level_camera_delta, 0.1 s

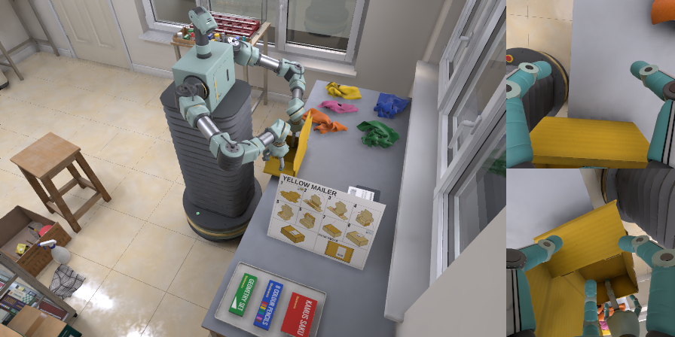R 85 1150 1078, 0 98 18, -28 -17 94, 78, tips 0 -47 147, 40 24 147, -41 24 147. L 205 1245 1369, 10 94 34, 96 -18 20, 119, tips 0 62 147, 53 -31 146, -70 -39 143. Base. Camera 2036, -2 75 67, 100 3 0

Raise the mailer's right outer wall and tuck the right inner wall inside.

R501500500505506499501t500500500i500500500m500500500 L503507512505499499485t500499500i500500500m520514505 B500500500
